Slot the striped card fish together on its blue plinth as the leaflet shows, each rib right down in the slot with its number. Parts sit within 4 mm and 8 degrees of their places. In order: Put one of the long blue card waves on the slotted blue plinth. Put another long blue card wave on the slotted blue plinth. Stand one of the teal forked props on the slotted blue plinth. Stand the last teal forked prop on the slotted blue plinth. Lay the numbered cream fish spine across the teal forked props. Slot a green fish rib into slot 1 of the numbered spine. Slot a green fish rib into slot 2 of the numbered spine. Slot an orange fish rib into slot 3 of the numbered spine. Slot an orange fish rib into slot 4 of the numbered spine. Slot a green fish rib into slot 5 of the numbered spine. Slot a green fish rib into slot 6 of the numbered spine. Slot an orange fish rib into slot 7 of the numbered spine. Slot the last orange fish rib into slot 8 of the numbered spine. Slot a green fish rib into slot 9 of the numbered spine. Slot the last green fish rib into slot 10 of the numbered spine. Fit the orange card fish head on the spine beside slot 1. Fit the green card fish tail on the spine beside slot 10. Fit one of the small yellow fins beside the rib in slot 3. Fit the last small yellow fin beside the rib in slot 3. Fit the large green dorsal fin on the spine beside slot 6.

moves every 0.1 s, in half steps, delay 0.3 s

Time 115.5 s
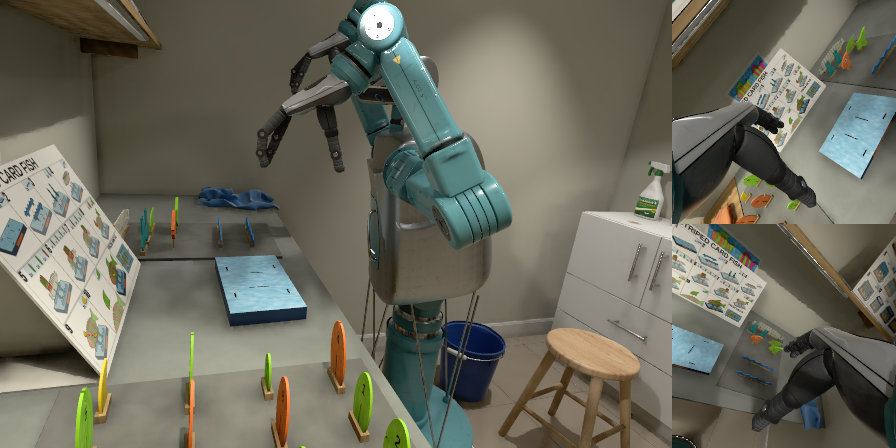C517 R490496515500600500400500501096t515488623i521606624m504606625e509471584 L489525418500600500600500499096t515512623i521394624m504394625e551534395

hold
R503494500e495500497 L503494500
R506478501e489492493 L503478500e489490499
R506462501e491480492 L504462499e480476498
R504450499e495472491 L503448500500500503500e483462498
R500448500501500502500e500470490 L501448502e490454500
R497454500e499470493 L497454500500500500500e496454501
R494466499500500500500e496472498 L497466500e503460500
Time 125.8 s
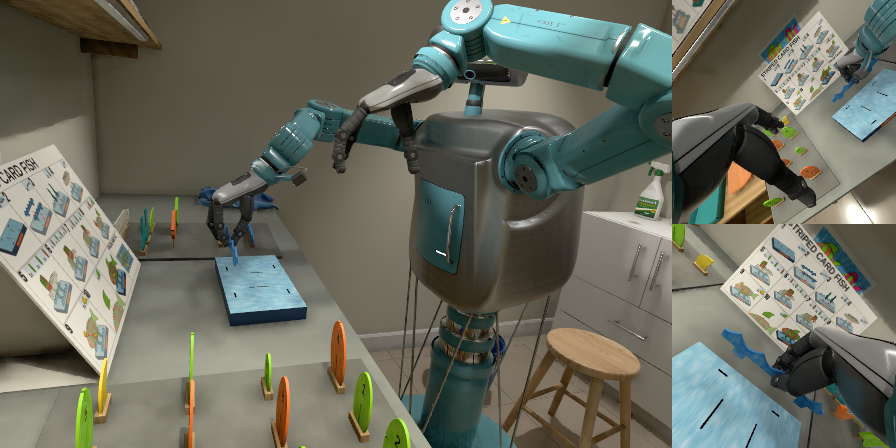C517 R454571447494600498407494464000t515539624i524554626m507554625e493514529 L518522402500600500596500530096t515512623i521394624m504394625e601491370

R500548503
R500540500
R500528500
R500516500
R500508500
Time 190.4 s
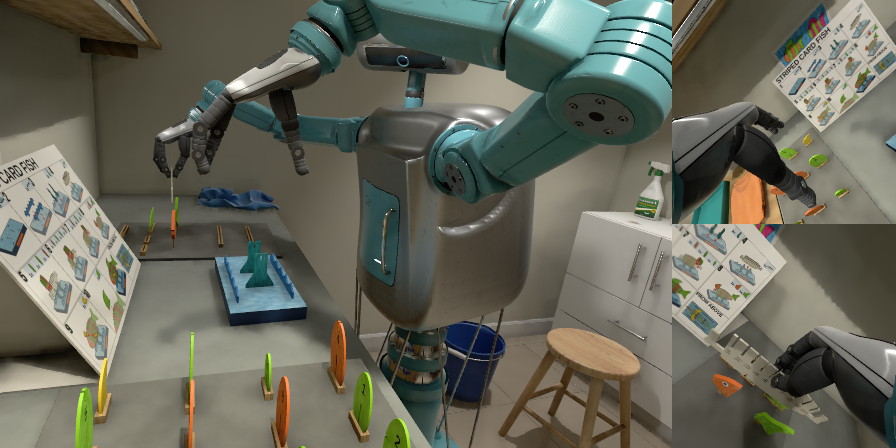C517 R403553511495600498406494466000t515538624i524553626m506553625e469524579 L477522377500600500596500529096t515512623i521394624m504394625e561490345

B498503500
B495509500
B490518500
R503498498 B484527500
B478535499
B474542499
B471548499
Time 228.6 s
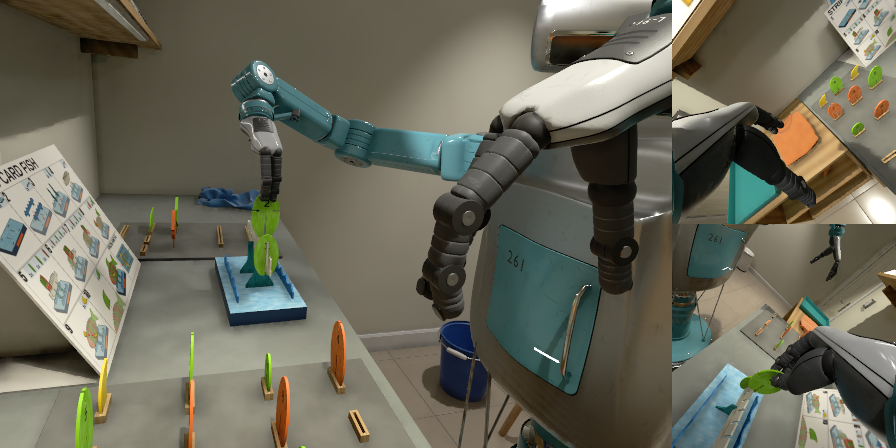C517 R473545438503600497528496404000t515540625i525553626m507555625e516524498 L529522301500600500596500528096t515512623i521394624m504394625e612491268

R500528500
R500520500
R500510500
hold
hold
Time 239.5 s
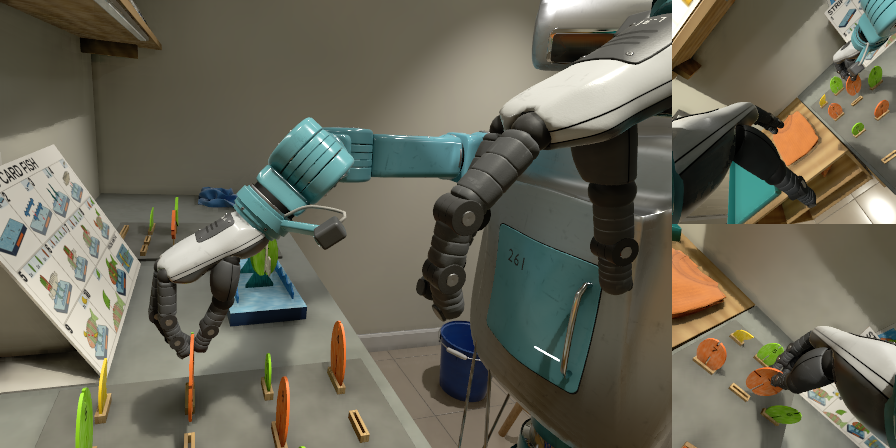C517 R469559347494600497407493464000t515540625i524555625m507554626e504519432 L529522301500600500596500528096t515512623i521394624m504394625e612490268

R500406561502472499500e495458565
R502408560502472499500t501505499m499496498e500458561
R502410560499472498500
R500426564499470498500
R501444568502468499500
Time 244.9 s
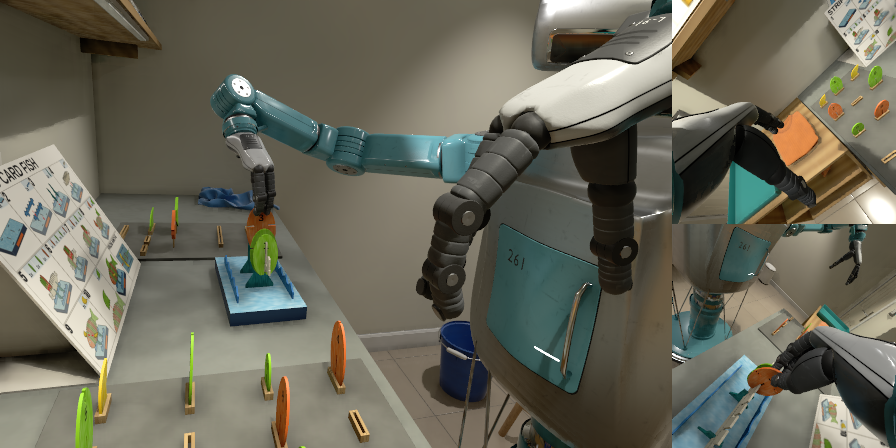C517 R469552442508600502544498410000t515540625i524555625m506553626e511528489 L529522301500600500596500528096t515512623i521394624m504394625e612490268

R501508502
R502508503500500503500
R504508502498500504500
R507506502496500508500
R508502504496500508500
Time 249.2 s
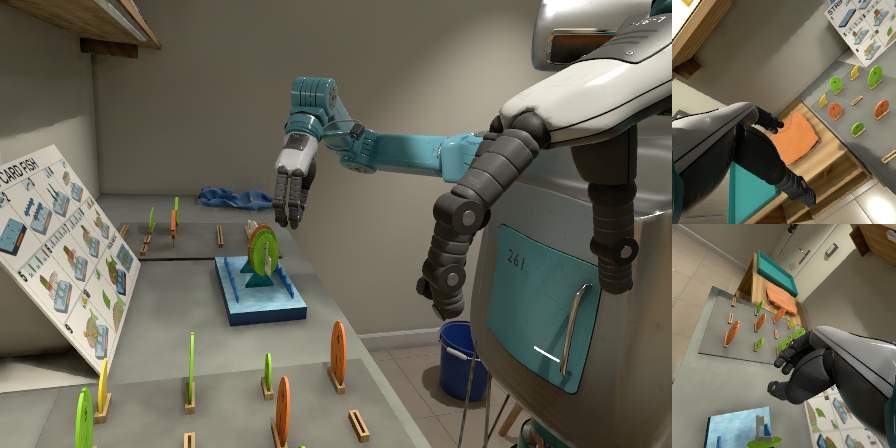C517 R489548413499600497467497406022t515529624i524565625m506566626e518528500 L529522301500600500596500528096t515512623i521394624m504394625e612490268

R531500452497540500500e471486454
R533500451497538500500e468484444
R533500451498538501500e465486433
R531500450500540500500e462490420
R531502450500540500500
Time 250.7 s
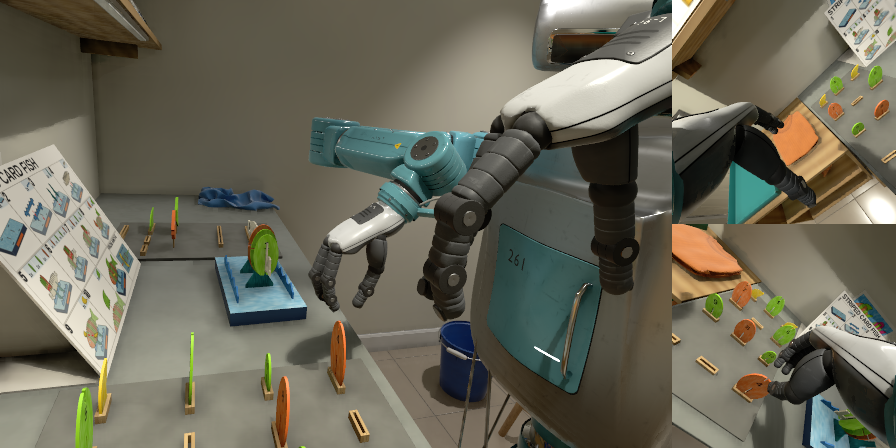C517 R510568380494600499405494469022t515529624i524566625m506566626e501521453 L529522301500600500596500528096t515512623i521394624m504394625e612490268

R499500498500502500500
hold
hold
hold
R496502498
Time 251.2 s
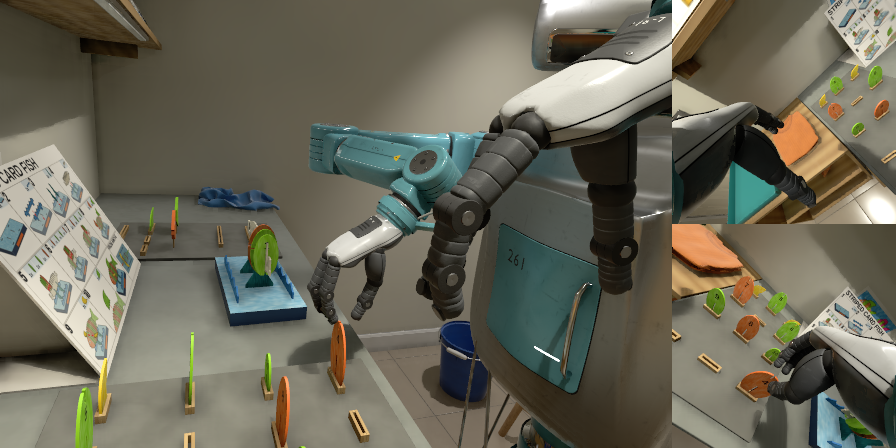C517 R509570380494600498405494470022t515529624i524566625m506566626e501523453 L529522301500600500596500528096t515512623i521394624m504394625e612490268

R492504496
R492502496
hold
R500500500
hold
hold
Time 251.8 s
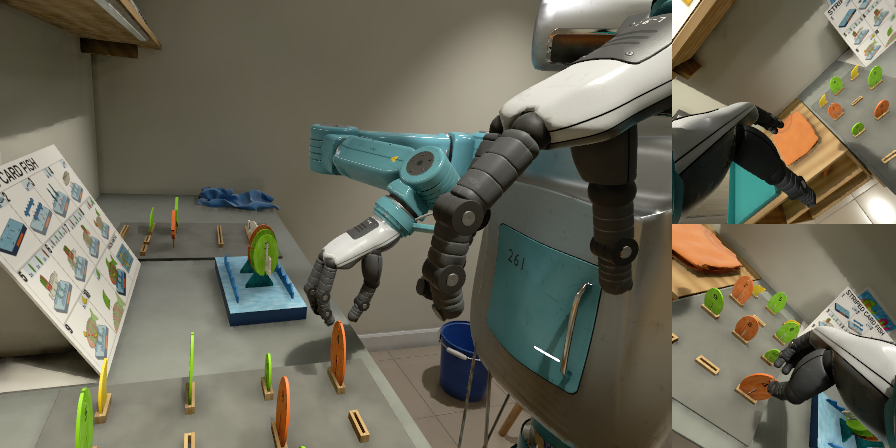C517 R508570379494600498405494470022t515529624i524566625m506566626e501523453 L529522301500600500596500528096t515512623i521394624m504394625e612490268

hold
R500504500498502501500t500502500i500498500m500497500
R500510500t500505500i500496500m500494500
R500518500i500496500
R497522500t500504500i500495500m500494499
R497520500t500504500i500495500m500494499
R499512498i499495500m500495500
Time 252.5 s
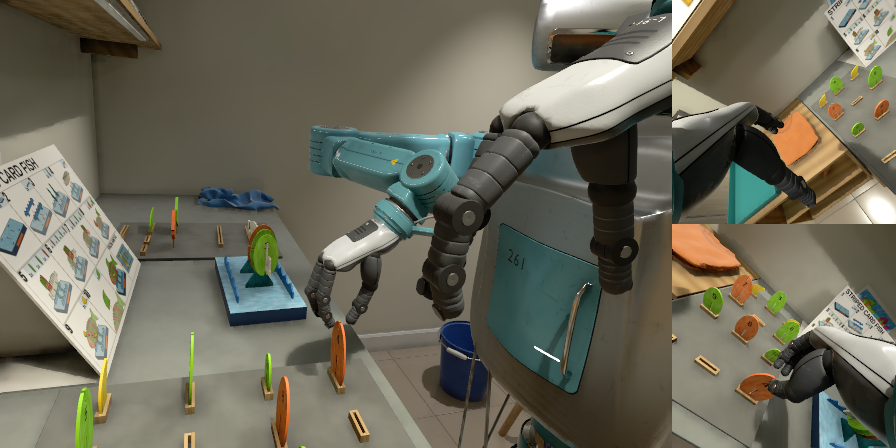C517 R508572379494600498405493471014t516532624i524562625m506561626e501524453 L529522301500600500596500528096t515512623i521394624m504394625e612490268

R500506500t499504500i499495500m500496500
Rt499504500i500495500m500496500
Rt500504500i500495500m500496500
Rt500501500i500499500m500499500
Rt501503499i499500499m500499499
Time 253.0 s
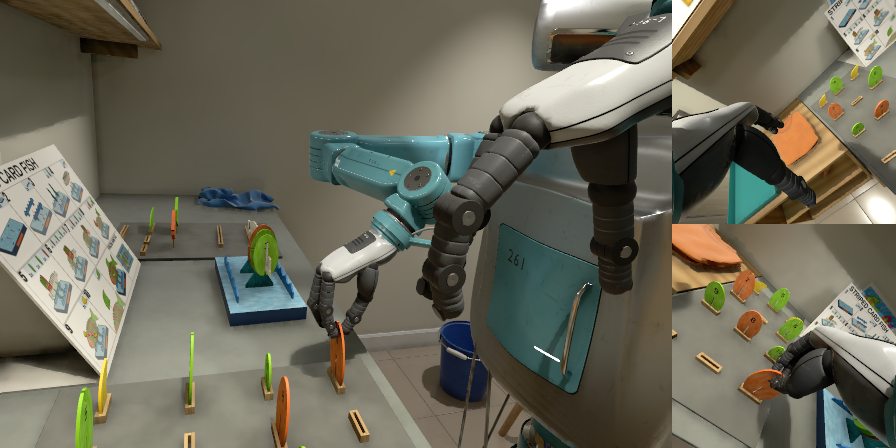C517 R508575379494600498405493471002t515537624i524555626m506554625e502526453 L529522301500600500596500528096t515512623i521394624m504394625e612490268

hold
Rt500505499i500497500m500496499
Ri500497500
hold
hold
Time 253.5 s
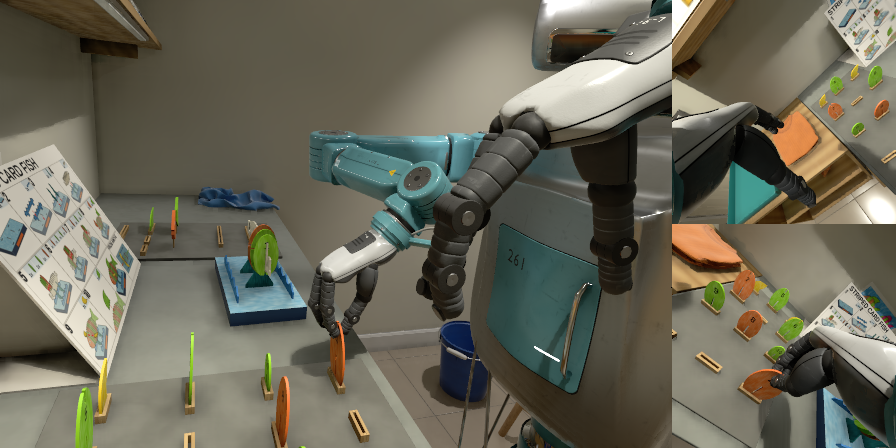C517 R508575379494600498405493471000t515538624i523554625m506553626e502526453 L529522301500600500596500528096t515512623i521394624m504394625e612490268

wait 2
R503500500
R506500501
R507500502
R507496502
R507492502
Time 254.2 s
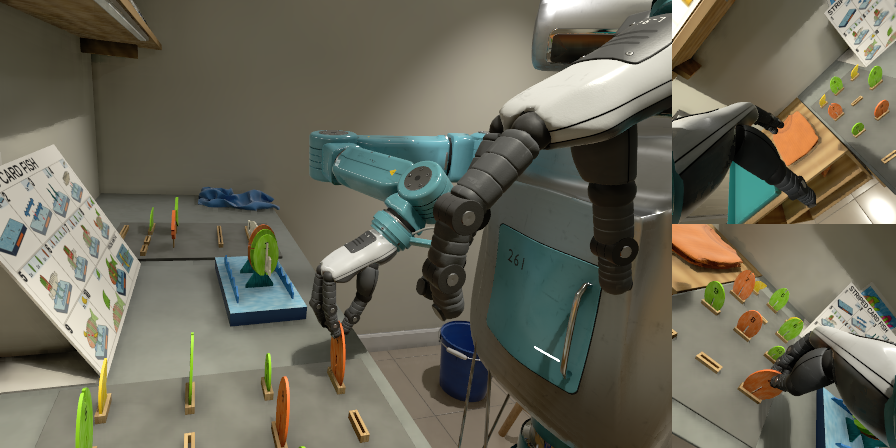C517 R508575379494600498405493471000t515538625i524552626m507552626e502526453 L529522301500600500596500528096t515512623i521394624m504394625e612490268

R506482501
R501472502
R494456502500498500500e499468508
R485444507500492500500
R470434514502482499500
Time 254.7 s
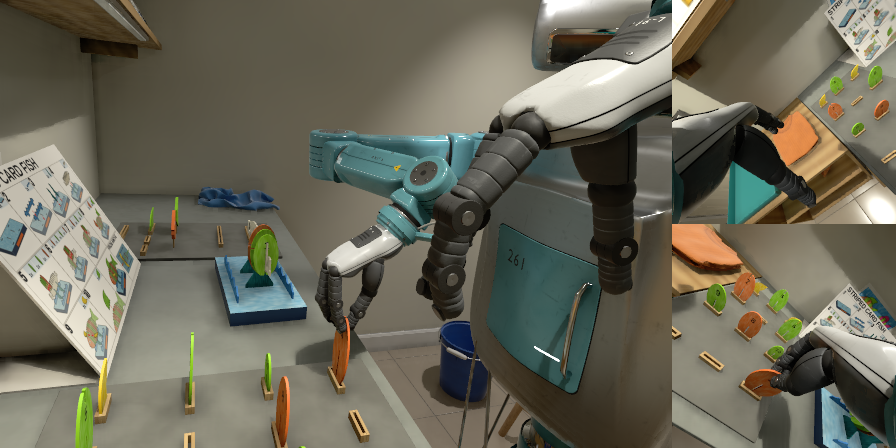C517 R510572380494600498405493471000t515538625i524553626m507552626e501525453 L529522301500600500596500528096t515512623i521394624m504394625e612490268

R455430523500474497500
R441426529499468498500
R436426533500462500500
R434426532500460500500
R434426532498460501500
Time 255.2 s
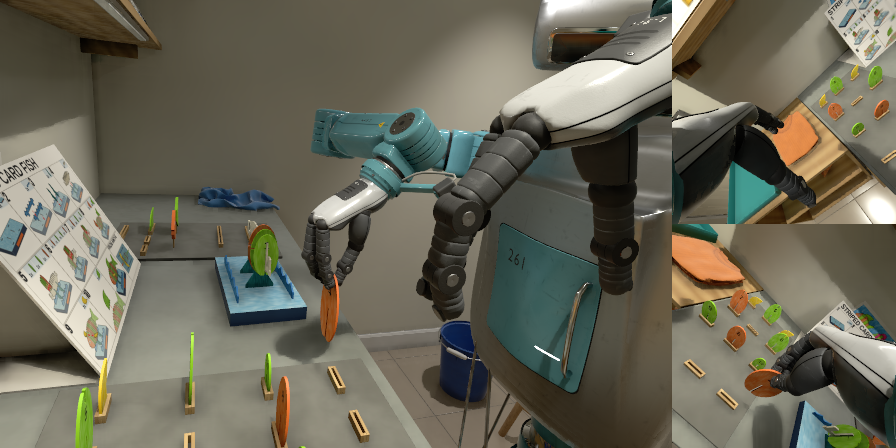C517 R501555384495600497411494455000t515538625i524553626m507552626e503515467 L529522301500600500596500528096t515512623i521394624m504394625e612490268

R436434533498462501500
R443442535500462500500
R453460537500460500500
R461478541501460502500
R468494543501460502500e514506530
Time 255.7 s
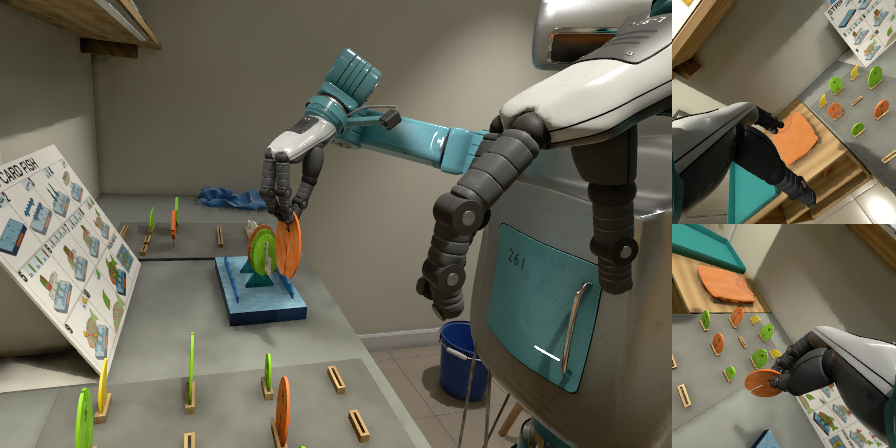C517 R485537393497600495432494427000t515538625i524553626m507552626e508512483 L529522301500600500596500528096t515512623i521394624m504394625e612490268

R474498544500462500500
R474500544500462500500
R474502544500460500500
R474502544500460500500
R475502546501460502500
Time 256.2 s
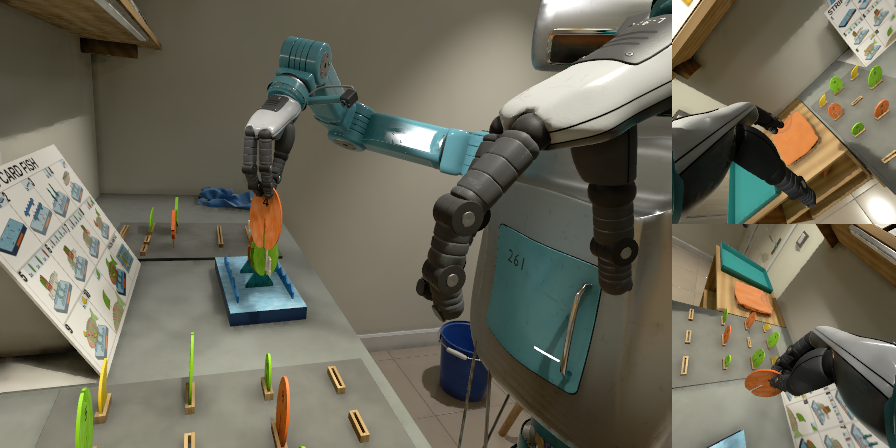C517 R476534404498600494462494408000t515538625i524553626m507552626e511514490 L529522301500600500596500528096t515512623i521394624m504394625e612490268

R476500544501460502500
R479500545500462500500
R486500547502462499500
R496500549503460500500
R505500552501460502500
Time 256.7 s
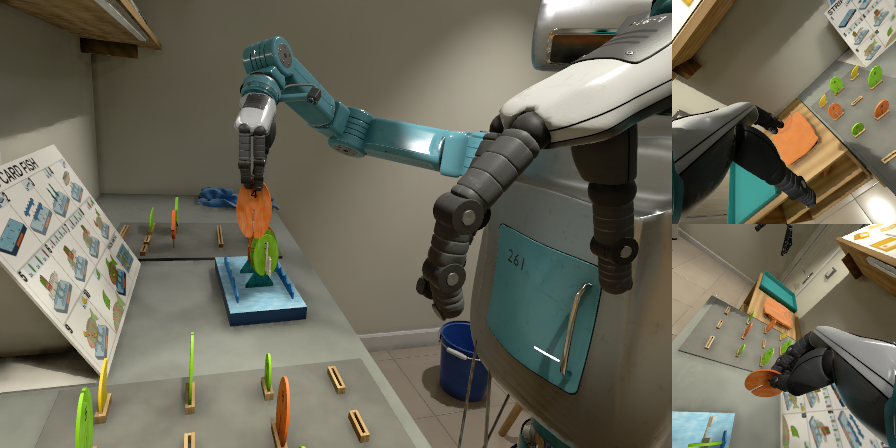C517 R470534416500600493497493400000t515538625i524553626m507552626e511517490 L529522301500600500596500528096t515512623i521394624m504394625e612490268

R512500554500462500500
R514500556502462499500
R514500556502460499500
R514500553500462500500
R513500548500466500500e504494505
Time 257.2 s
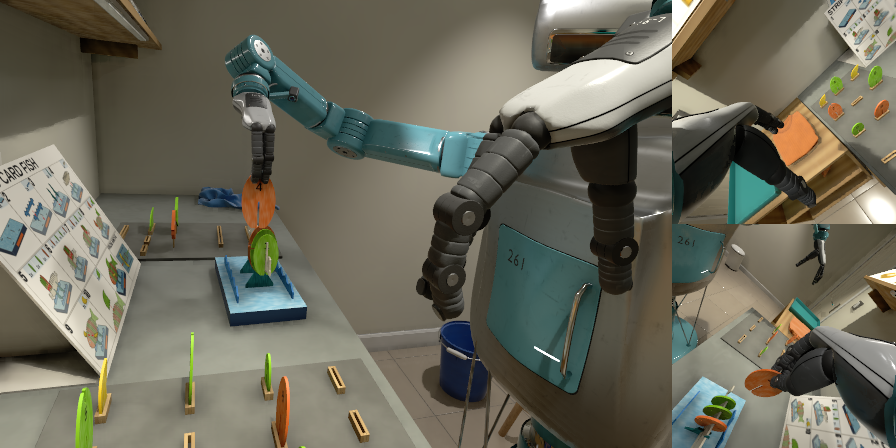C517 R472534430502600494532494405000t515538625i524553626m507552626e511518490 L529522301500600500596500528096t515512623i521394624m504394625e612490268

R510500538503474500500e501490502
R507500525503482500500
hold
R501500504
hold
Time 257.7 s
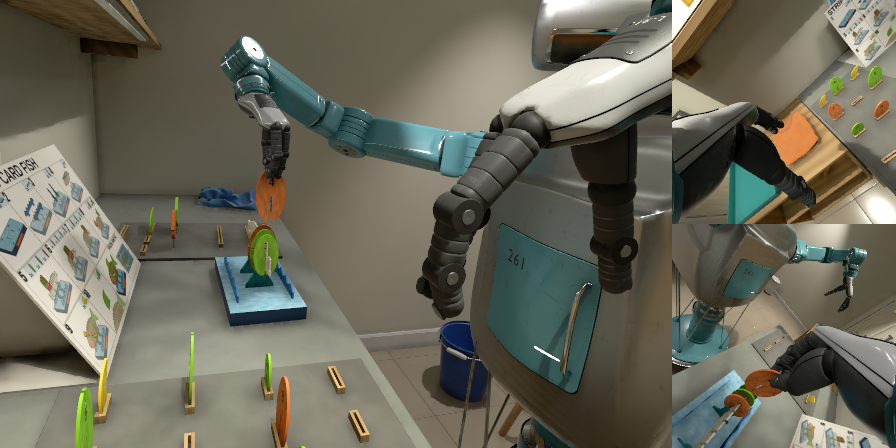C517 R475534441503600495556494418000t515538625i524553626m507552626e512517491 L529522301500600500596500528096t515512623i521394624m504394625e612490268

hold
hold
B502503496
B510511485
B521522469
B532532455
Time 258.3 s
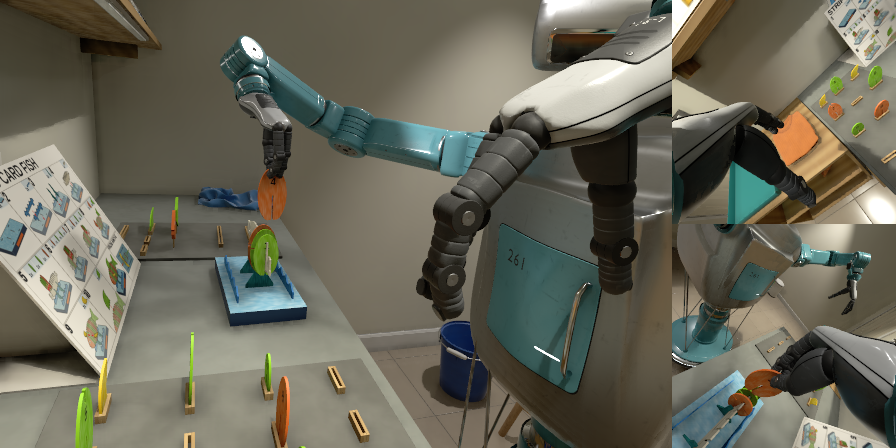C517 R475534442504600495556494418000t515538625i524553626m507552626e512517491 L528521301500600500596500528096t515512623i521394624m504394625e611490268

B538537447
B539539445
B535536449
B528529459
B519519473
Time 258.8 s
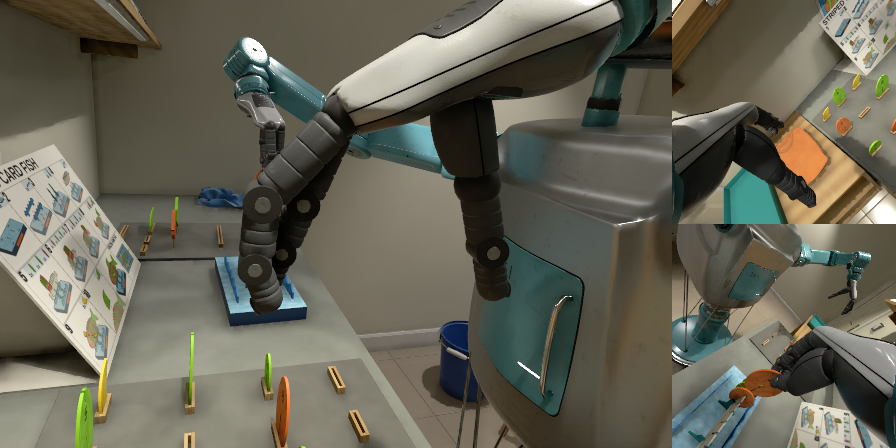C517 R471534444503600495542494410000t515538625i524553626m507552626e516517487 L501522297500600500599500512096t515512623i521394624m504394625e577490251

B508508489
R502500503
R504498502500498500500
R500500500
hold
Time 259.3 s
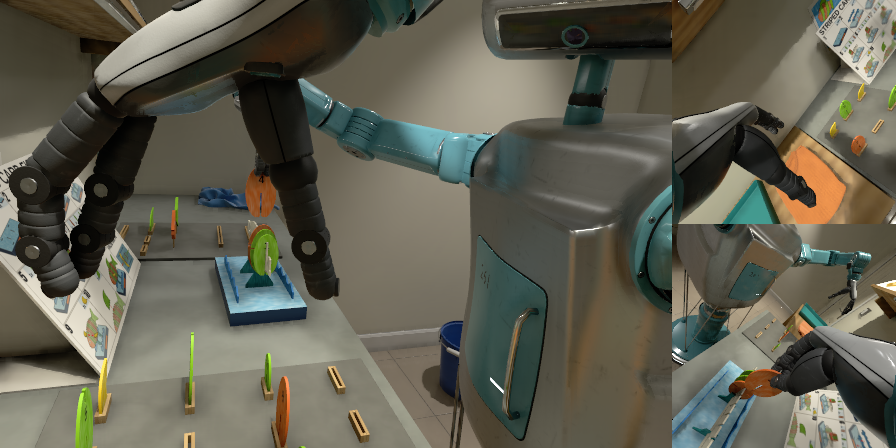C517 R469534445502600495534494406000t515538625i524553626m507552626e518517484 L486522296501600500600499503096t515512623i521394624m504394625e558490243

hold
hold
R501504502
R502510503
R505520503
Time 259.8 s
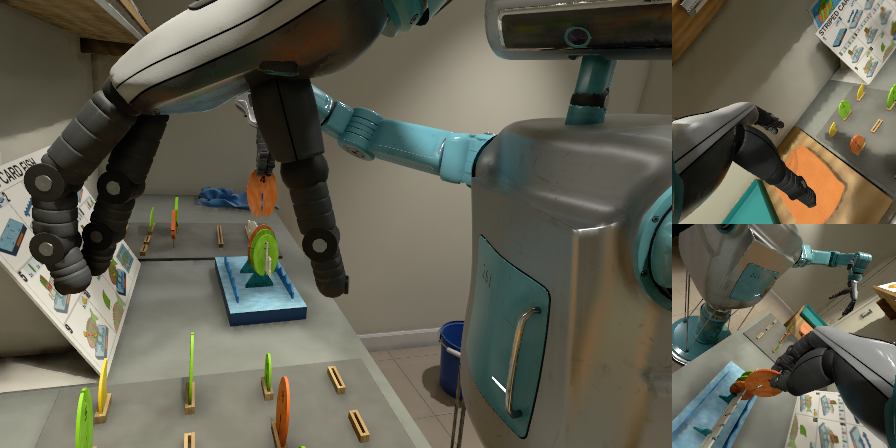C517 R470534445503600495535494407000t515538625i524553626m507552626e517517484 L487522296500600500600500503096t515512623i521394624m504394625e559490244

R505526503
R501524502
R500518500
R500510500500502500500
hold
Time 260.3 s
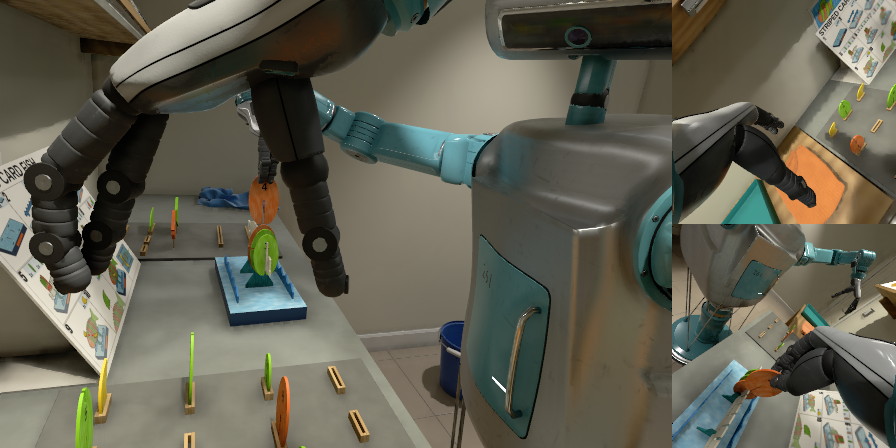C517 R470539446503600495535494407000t515538625i524553626m507552626e519519486 L486522296500600500600500503096t515512623i521394624m504394625e559490243

hold
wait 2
R500502500501496504500
R500504500501494507500
R501508502499494506500
R500514503499494506500
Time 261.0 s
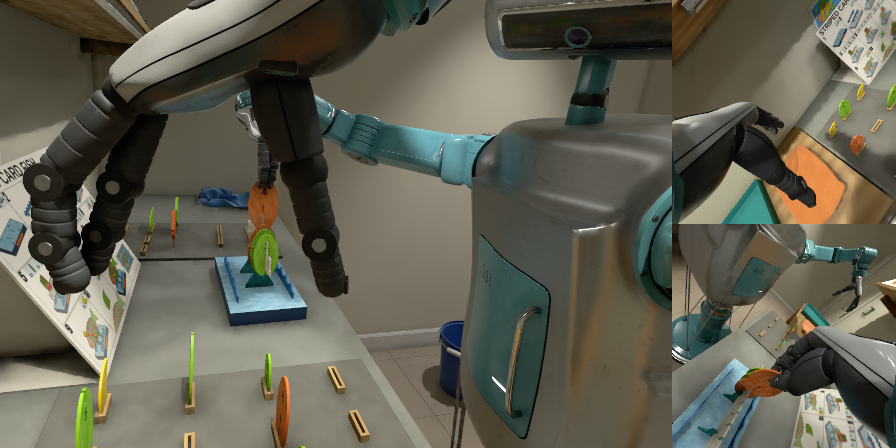C517 R470540446502600495534494406000t515538625i524553626m507552626e519520486 L486522296500600500600500503096t515512623i521394624m504394625e559490243

R498520501
R500526500
R500530500
R500534500
R500528500
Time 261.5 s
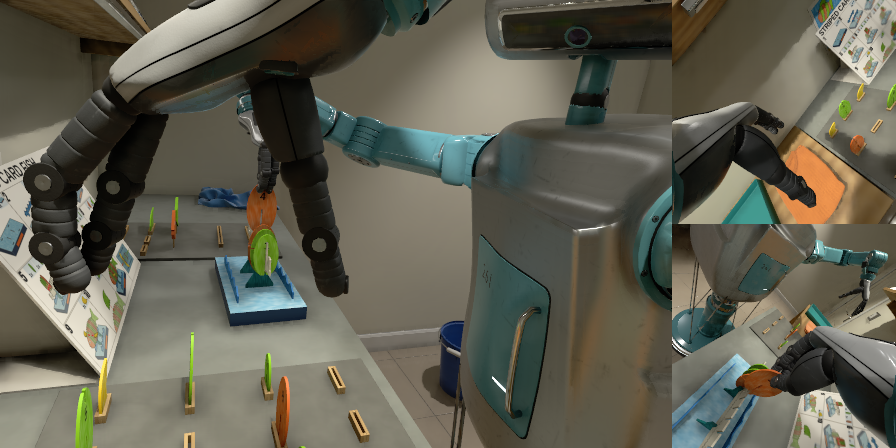C517 R470544446498600495539496408000t515538625i524553626m507552626e521522487 L486522296500600500600500503096t515512623i521394624m504394625e559490243

R500520500
hold
R500502500
hold
hold
